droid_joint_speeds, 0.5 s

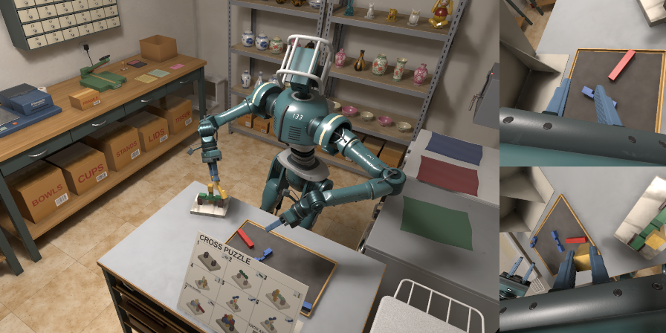R joints 61 29 -50 100 -106 83 69, 504 -37 232, 19 52 -83, -13 -83 -55, 21. L joints 45 83 -57 115 -91 33 -52, 484 297 187, 60 -47 -65, -80 -33 -50, 38. Torso joints 467. Base. Camera 1191 954 1177, -54 -60 -59, -76 65 3

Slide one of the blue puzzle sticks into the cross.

[0.06, 0.03, -0.20, -0.04, -0.11, 0.04, -0.62, 0.99, -0.05, -0.01, 0.00, -0.45, 0.22, 0.23, -0.40, 0.66, 0.000, 0.000, 0.000, 0.000]
